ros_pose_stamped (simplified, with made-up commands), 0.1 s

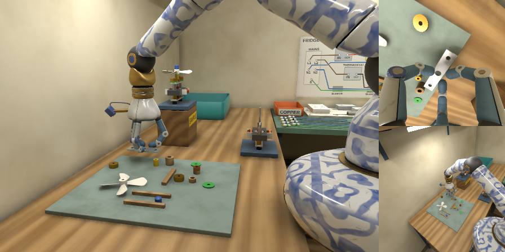R 618 -87 41, 1 0 -100, 10 -100 0, 22, tips 0 -24 133, 13 9 130, -14 9 131. Base. Camera 211 558 290, 37 -90 -24, -92 -38 -1
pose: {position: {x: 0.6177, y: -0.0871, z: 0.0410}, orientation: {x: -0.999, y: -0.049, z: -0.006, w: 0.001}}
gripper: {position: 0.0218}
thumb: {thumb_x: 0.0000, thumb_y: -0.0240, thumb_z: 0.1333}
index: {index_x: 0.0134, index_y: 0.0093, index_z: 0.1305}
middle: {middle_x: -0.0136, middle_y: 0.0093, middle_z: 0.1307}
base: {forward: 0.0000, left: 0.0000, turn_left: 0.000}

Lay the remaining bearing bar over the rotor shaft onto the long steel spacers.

pose: {position: {x: 0.5775, y: -0.1191, z: 0.0678}, orientation: {x: -0.985, y: -0.172, z: -0.001, w: 0.008}}
gripper: {position: 0.0071}
thumb: {thumb_x: 0.0000, thumb_y: -0.0190, thumb_z: 0.1309}
index: {index_x: 0.0123, index_y: 0.0061, index_z: 0.1291}
middle: {middle_x: -0.0119, middle_y: 0.0067, middle_z: 0.1291}
base: {forward: 0.0000, left: 0.0001, turn_left: 0.000}
